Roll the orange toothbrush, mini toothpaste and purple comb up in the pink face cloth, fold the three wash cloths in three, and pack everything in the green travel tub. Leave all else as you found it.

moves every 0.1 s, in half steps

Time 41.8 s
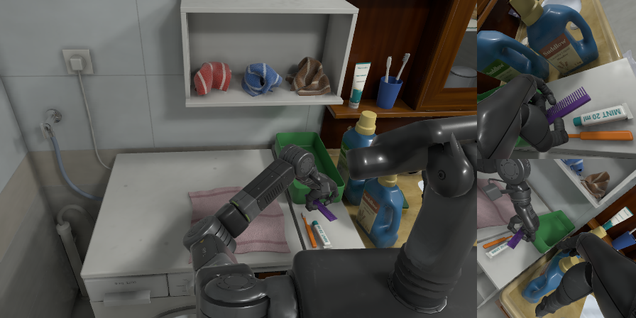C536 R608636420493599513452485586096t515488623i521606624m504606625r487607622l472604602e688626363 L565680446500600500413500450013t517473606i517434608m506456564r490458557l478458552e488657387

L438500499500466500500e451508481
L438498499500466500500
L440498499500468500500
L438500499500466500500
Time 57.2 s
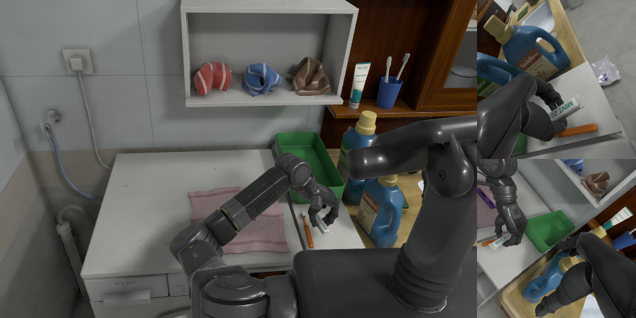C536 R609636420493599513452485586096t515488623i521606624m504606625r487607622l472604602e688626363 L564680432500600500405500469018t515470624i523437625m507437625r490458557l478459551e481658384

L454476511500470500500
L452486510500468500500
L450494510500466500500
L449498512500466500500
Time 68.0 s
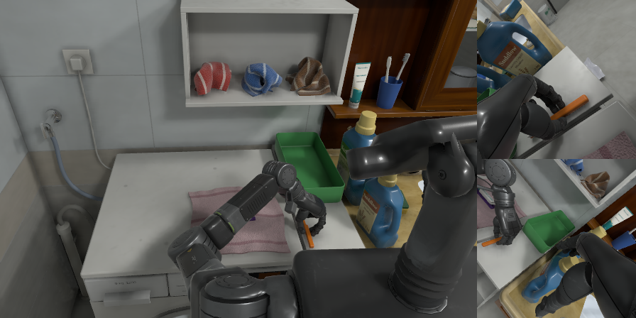C536 R609636420493599513452485586096t515488623i521606624m504606625r487607622l472604602e688626363 L558692434500600500400500496012t515468625i524441626m507442626r490460566l479461560e481660383

Lt500501500i500505499m500500499
Lt500495498i499503498m499502498r500500499
Lt501490497i499504498m499504498r500500497l500500498
Lt501487496m499505498
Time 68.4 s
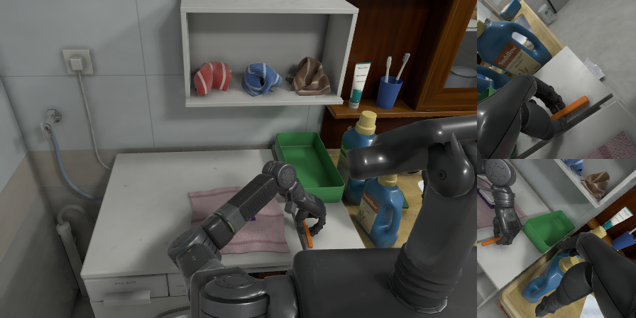C536 R608636420493599513452485586096t515488623i521606624m504606625r487607622l472604602e688626363 L558692434500600500400500496010t515468624i524443625m506443625r490460565l479461559e481660383

L498500499t501489497i499505498r500500497l501500497
Lr500500497
Lm500505498l501499498
Lr500500497l500500498
L498498499
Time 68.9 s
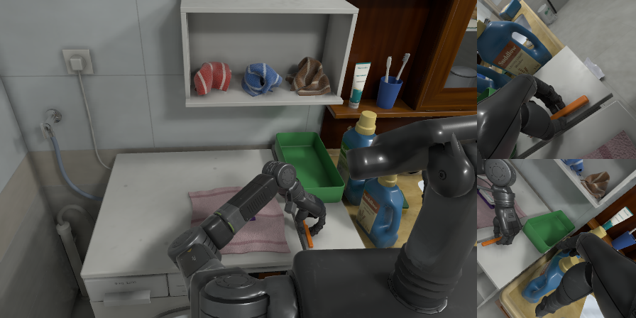C536 R609636420493599513452485586096t515488623i521606624m504606625r487607622l472604602e688626363 L558692434500600500400500496010t515468624i524443625m506443625r490460561l479460556e481660383

L498492499i499505499r500499497l500500498
L498484499
L496472499r500499497l500499498
L490462497501496498500
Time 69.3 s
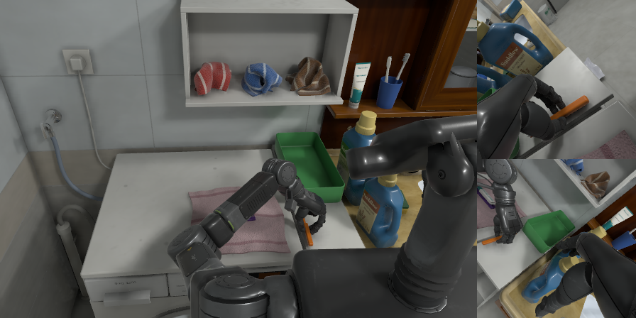C536 R608636420493599513452485586096t515488623i521606624m504606625r487607622l472604602e688626363 L558690435500600500400500496010t515468624i524443626m506443625r490459558l478460553e481659383

L482452497501488498500
L473448499501482496500r500499499l500499498
L465454501502474494500
L461464500502470492500
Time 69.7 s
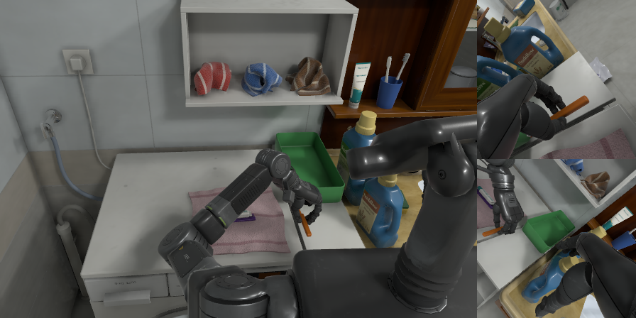C536 R609636420493599513452485586096t515488623i521606624m504606625r487607622l472604602e688626363 L553680435502600501402502483010t515468624i524443626m506443625r490458557l478459551e475657382

L461480498506468493500r500499499
L463490499508466494500
L466498497508466494500e457512468
L466498497508466494500
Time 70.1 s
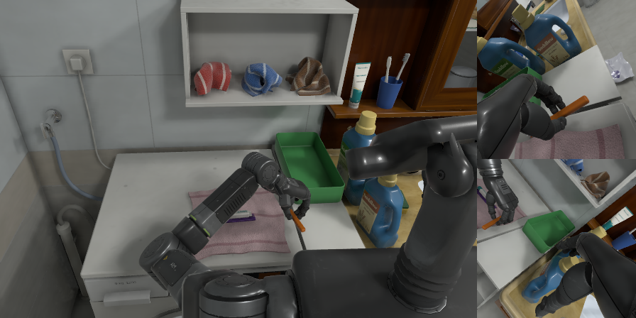C536 R609636420493599513452485586096t515488623i521606624m504606625r487607622l472604602e688626363 L546677435506600507409508460010t515468624i524443626m506443625r490457556l478458551e466660376

L466498497508468494500
L465498499508468492500
L465500499508466492500
L466500497508466494500
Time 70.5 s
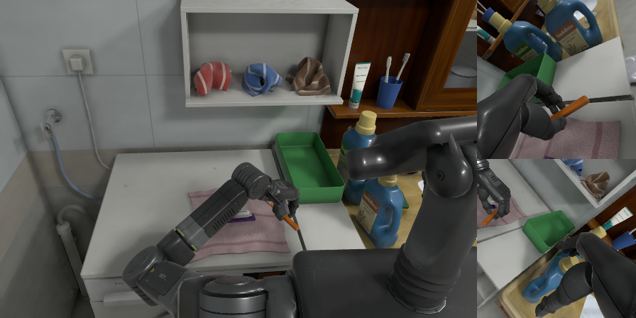C536 R608635420493599513452485586096t515488623i521606624m504606625r487607622l472604602e688626363 L539678435509599514422516440010t515468624i524443626m506443625r490457556l478458551e460663368

L466500497508466494500
L465500499508466494500
L465500499508466494500
L468500498508466494500
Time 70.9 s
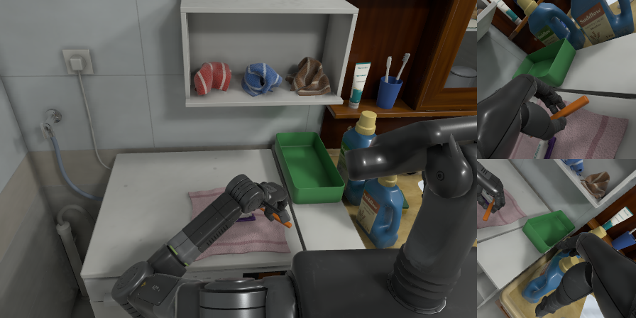C536 R608635420493599513452485586096t515488623i521606624m504606625r487607622l472604602e688626363 L531678435509597522440523423010t515468624i524443626m506443625r490457556l478458551e456666361

L468500498508466494500
L468500498508466494500
L467500500509466496500
L467500500509468496500
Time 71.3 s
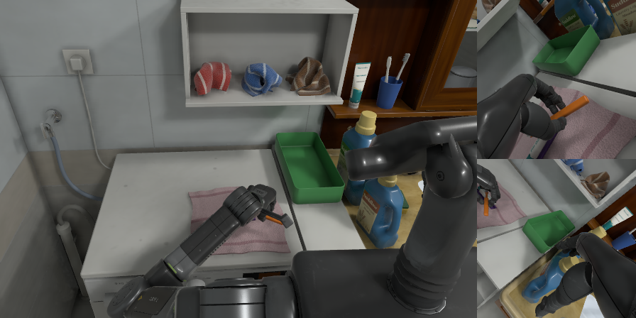C536 R608635420493599513452485586096t515488623i521606624m504606625r487607622l472604602e688626363 L525678435507595530462530413010t515468624i524443626m506443625r490457556l478458551e455671355

L467500500508468494500
L467500500508466494500
L468500498508466494500
L467502500508466494500
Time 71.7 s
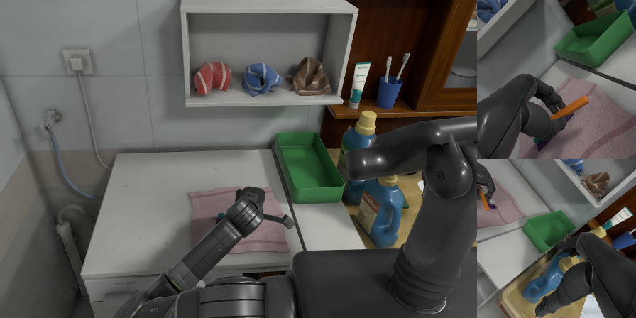C536 R608635420493599513452485586096t515488623i521606624m504606625r487607622l472604602e688626363 L518678436503593537485537408010t515468624i524443626m506443625r490457556l478458551e457676349

L465510501507466496500
L464520503509468496500
L466530504509472498500
L472536503506480502500
